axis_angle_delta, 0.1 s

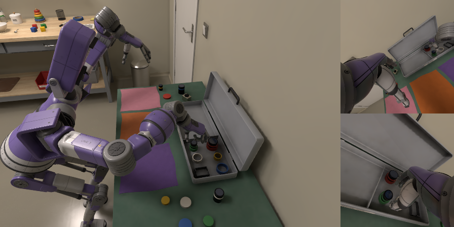R 673 -183 885, 0 0 -100, 98 -19 0, 52, tips 15 13 124, 24 80 126, 6 81 126, -10 40 66. L 440 109 1166, 0 0 -100, -100 0 0, 96, tips 15 12 123, 21 -106 124, 4 -106 125, -13 -107 122. Base. Camera 437 -832 1613, 14 76 -64, 98 -18 0

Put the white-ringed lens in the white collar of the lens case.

right position: 0.5 -4.0 1.4; rotation: 0.01 -0.03 -1.00 2.3; gripper: 5.3; thumb: 0.0 -0.1 0.0; index: 0.0 0.0 0.0; middle: 0.0 0.0 0.0; ring: 0.0 0.0 0.0
left position: 0.0 0.0 0.0
base: 0.0 0.0 0.0
